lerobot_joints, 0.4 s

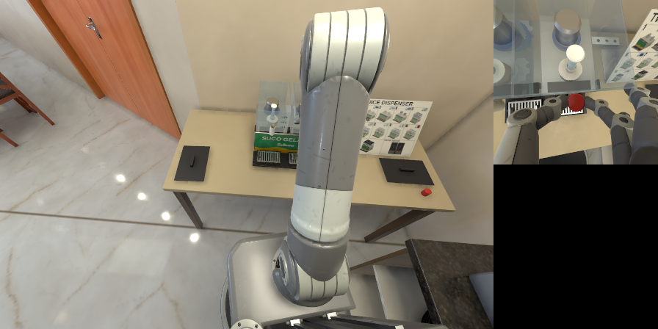R joints 3 28 -20 112 2 18 80, 635 -239 263, 37 -26 -89, -34 -93 13, 23, tips 0 -24 174, 30 94 176, 0 22 178, -30 96 176. Torso joints 823. Base. Camera 11 146 921, 56 -8 -82, -15 -99 0
{"j1.pos": 2.5, "j2.pos": 28.1, "j3.pos": -20.3, "j4.pos": 111.7, "j5.pos": 2.0, "j6.pos": 17.9, "j7.pos": 79.5, "grip.pos": 15, "thumb_x.pos": 0.0, "thumb_y.pos": -24.3, "thumb_z.pos": 174.1, "index_x.pos": 30.3, "index_y.pos": 94.0, "index_z.pos": 175.9, "middle_x.pos": 0.0, "middle_y.pos": 22.0, "middle_z.pos": 177.5, "ring_x.pos": -30.3, "ring_y.pos": 96.3, "ring_z.pos": 176.0, "t1.pos": 823.4, "forward.pos": 0.0, "left.pos": 0.0, "turn_left.pos": 0.0}

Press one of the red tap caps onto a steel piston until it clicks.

{"j1.pos": 2.4, "j2.pos": 28.9, "j3.pos": -20.3, "j4.pos": 112.4, "j5.pos": 2.9, "j6.pos": 15.3, "j7.pos": 80.2, "grip.pos": 5, "thumb_x.pos": 0.0, "thumb_y.pos": -2.1, "thumb_z.pos": 165.3, "index_x.pos": 30.3, "index_y.pos": 94.1, "index_z.pos": 175.8, "middle_x.pos": 0.0, "middle_y.pos": -16.2, "middle_z.pos": 158.8, "ring_x.pos": -30.3, "ring_y.pos": 95.9, "ring_z.pos": 176.1, "t1.pos": 823.5, "forward.pos": 0.1, "left.pos": 0.0, "turn_left.pos": 0.0}
